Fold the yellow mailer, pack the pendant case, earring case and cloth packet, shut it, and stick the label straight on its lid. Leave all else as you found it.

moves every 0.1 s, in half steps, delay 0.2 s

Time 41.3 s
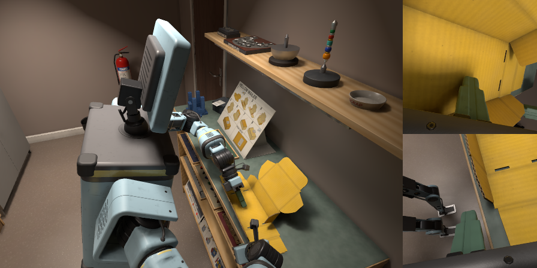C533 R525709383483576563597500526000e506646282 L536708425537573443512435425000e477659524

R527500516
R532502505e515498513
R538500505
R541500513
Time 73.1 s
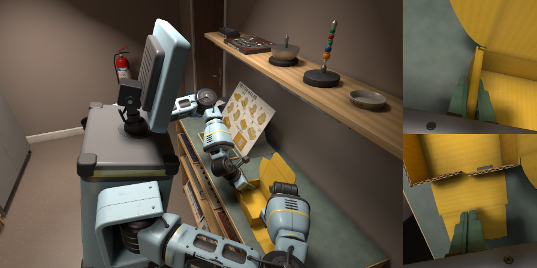C533 R555703388497600508596500528000e532635311 L549707451567573517523502403009e498624504

R517518445493494498500
R515532455480498494500e499496496
R509540472480498494500
R506538486486498494500
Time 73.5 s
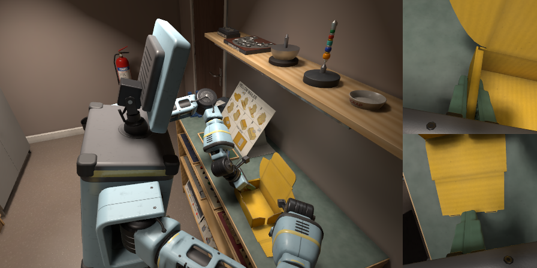C533 R559704374496599511594500534000e526636301 L549707451567573517523502403009e498624504

R504534493
R503526500
R503516503
hold
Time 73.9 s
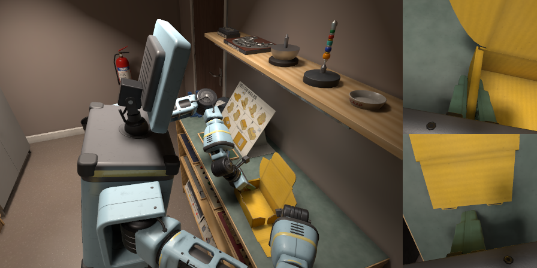C533 R560712369500600500593500536000e527637302 L549707451567573517523502403009e498624504

hold
R505512511 L504522507
R507508521501498501500
R505508528
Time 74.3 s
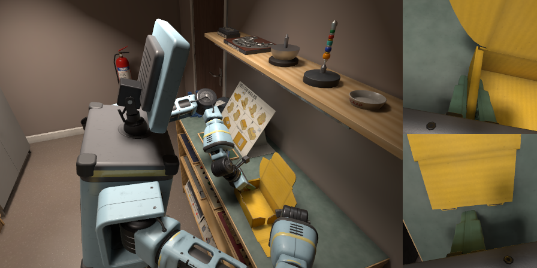C533 R560712369500600500593500536000e527637303 L549707451567573517523502403009e498624504

R502510526501498499500
R501508518503498494500
R501506516507498490500
R500504514512498480500
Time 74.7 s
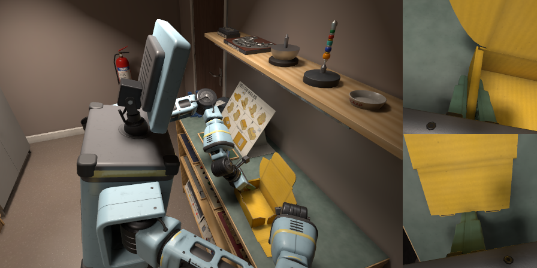C533 R560712372500600499593500536000e528637305 L549707451567573517523502403009e498624504

R501500513516500471500
R501498513522502468500
R501496516529504472500
R500490517537512484500
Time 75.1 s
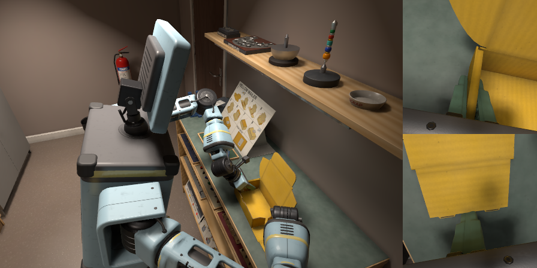C533 R560712372515599505592484536000e525638300 L549707452567573517523502403009e498624504

R495486518547520497500e457500453
R494482520554524509500
R492478524555522519500
R492478524552514525500
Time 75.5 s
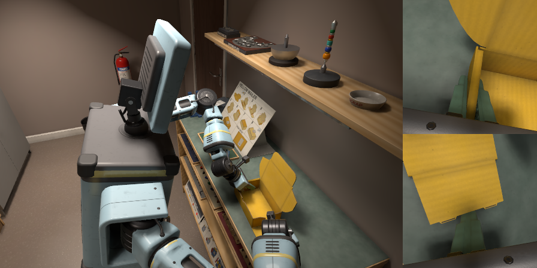C533 R560709373530591530592464515000e514638287 L549707452567573518523502403009e498624504

R494474523548506529500
R497472523542498529500
R500470523532494527500
R505474523518496541500
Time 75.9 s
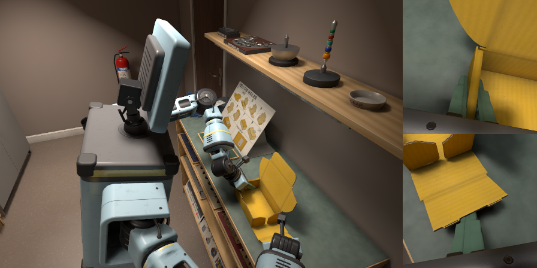C533 R558704377517579559598482496000e509639282 L549707452567573518523502403009e498624504

R505478526505498557500
R502482528495514555500e543494539
R497488525488534548500e528484526
R491494522485548542500e515484513
